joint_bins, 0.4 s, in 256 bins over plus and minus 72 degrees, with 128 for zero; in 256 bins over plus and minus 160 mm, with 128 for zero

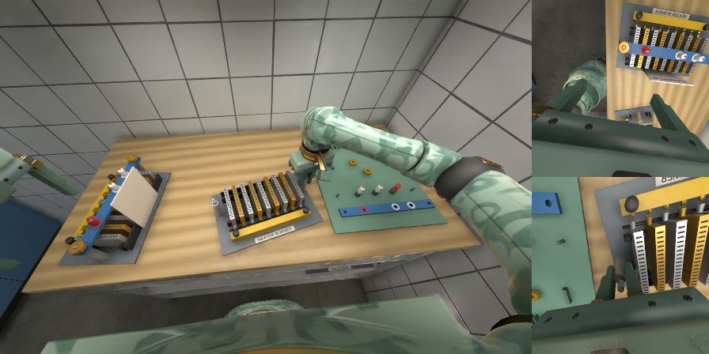R joints 69 36 -69 104 109 -121 -90, 469 -161 66, 0 0 -100, -24 97 0, 17. L joints 63 85 -31 139 157 -136 6, 301 344 248, 1 0 -100, 98 -18 1, 110. Torso joints 308. Base. Camera 152 -7 516, 61 -6 -79, -10 -100 0

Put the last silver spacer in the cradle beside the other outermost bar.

128 128 128 128 128 128 128 74 128 128 128 128 128 128 128 255 128 128 128 128
